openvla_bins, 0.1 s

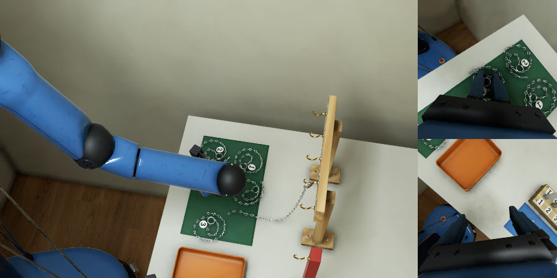R -128 395 1316, 41 39 83, 65 52 -56, 94. L -13 103 1585, -28 4 96, 84 -48 26, 19. Camera 1422, -3 -52 -85

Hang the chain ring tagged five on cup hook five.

128 128 128 128 128 128 255 128 128 128 128 128 128 45
